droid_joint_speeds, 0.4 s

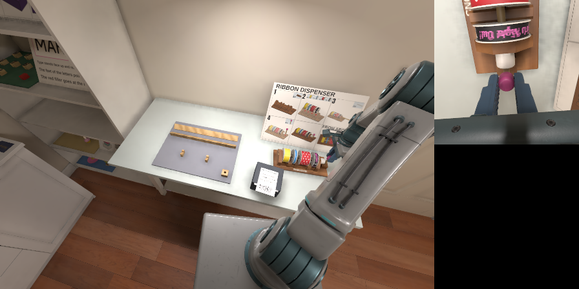R joints 38 42 2 101 -1 37 -120, 482 -310 890, 1 1 -100, 100 -9 1, 18. Torso joints 564. Base. Camera -3 157 1567, 60 6 -80, 10 -99 0

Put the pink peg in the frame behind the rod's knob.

[0.00, 0.00, 0.00, 0.00, 0.00, 0.00, 0.00, 0.67, 0.000, 0.000, 0.000, 0.000]
